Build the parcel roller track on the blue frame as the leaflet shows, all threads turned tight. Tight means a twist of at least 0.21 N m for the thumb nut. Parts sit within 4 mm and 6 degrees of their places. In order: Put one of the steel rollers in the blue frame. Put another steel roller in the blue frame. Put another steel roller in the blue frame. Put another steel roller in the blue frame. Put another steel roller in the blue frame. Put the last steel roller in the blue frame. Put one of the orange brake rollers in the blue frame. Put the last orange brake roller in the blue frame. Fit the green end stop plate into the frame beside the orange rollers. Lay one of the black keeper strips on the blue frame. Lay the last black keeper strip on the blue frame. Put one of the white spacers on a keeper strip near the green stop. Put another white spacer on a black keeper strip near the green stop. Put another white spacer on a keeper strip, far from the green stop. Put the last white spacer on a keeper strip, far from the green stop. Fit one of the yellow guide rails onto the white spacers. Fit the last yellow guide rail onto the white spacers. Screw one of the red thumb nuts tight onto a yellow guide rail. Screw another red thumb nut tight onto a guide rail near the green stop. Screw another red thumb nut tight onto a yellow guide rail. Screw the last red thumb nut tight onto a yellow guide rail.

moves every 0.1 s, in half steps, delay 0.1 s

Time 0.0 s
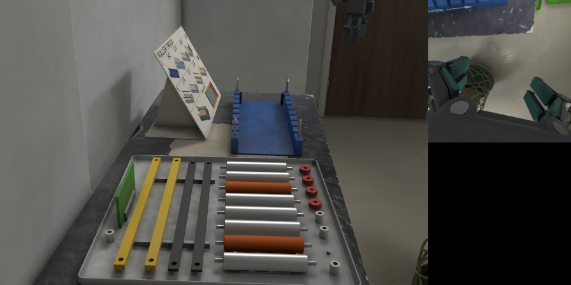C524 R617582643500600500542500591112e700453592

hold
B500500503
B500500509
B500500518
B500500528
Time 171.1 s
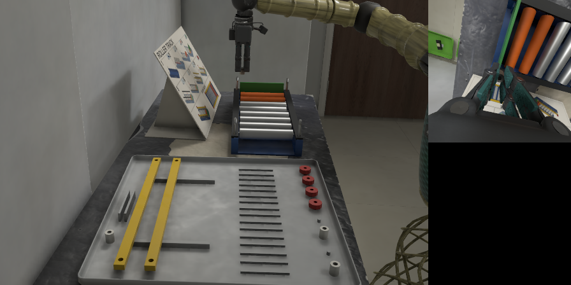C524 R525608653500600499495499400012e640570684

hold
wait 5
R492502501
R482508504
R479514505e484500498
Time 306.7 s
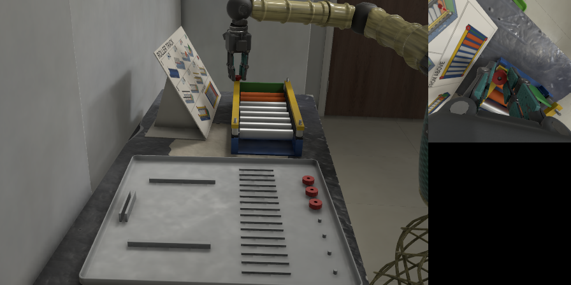C524 R521616655500600499599500516027e637570683

R502496497501600498500
R501496496501602498500e499506502
R500496497501602498500
R500496497501594498500
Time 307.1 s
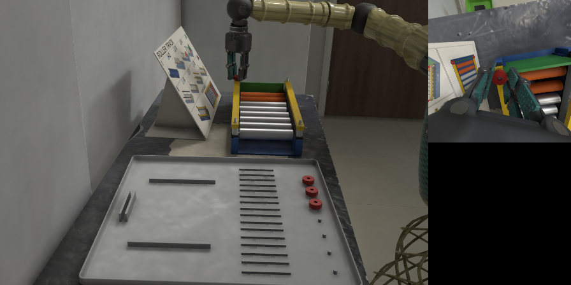C524 R521616655500600500582500443027e637571683

R500496497500558500500
R501496498500520500500
hold
hold
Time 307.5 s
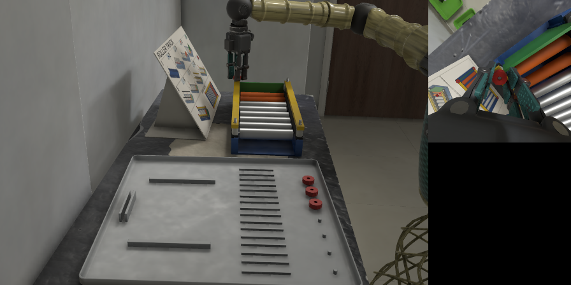C524 R521616655500600500557500418027e637571683

hold
hold
hold
R501494498
hold
hold
R501494498500500500511
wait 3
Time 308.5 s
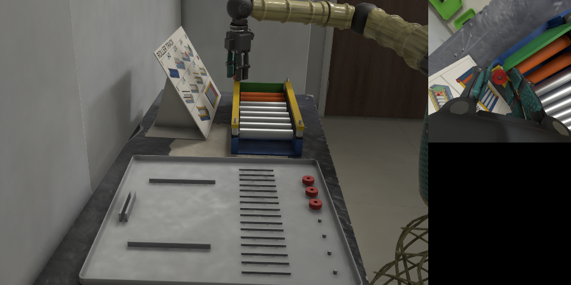C524 R521615655500600500557500418038e637571683

R500502497500478500500
R500500500500436500500
R502500501500410500500
R502500501498402499500
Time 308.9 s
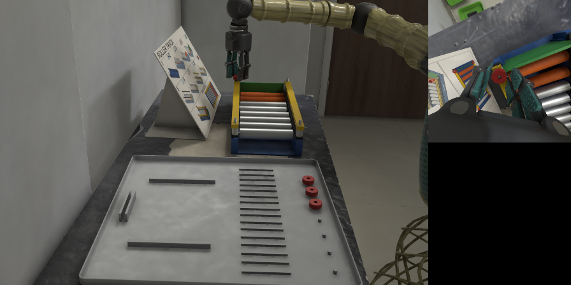C524 R521615654500600500580500440038e637571683

R500500500498400499500
R498498499500398500500
R500498497500400500500
R500498497500400500500
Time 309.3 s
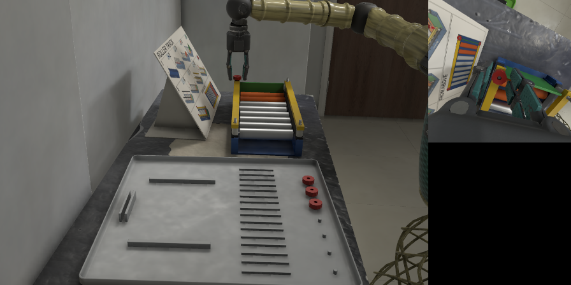C524 R521616655500600499599500511038e637570683

R500498497500400500500
R501498498500400500500
R501498498500400500500
R501498498500400500500e503508502
